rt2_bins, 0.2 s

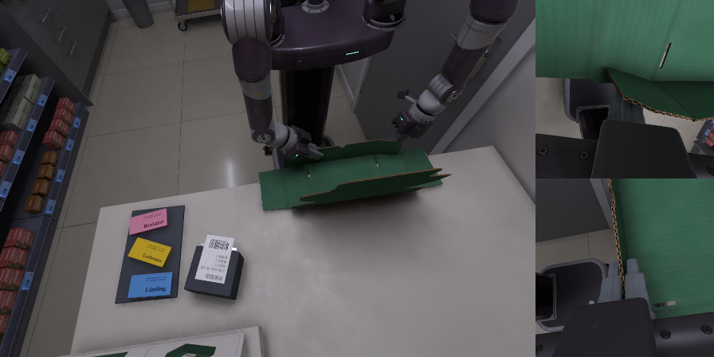R 387 -78 908, 2 72 -70, 100 -1 2, 7. L 386 166 887, 8 -38 -92, 0 -93 38, 0. Base. Camera 852 -238 1605, -50 -1 -87, 13 99 -9

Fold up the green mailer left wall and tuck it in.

0 128 128 128 128 128 128 255 150 115 128 128 132 126 254 128 128 128
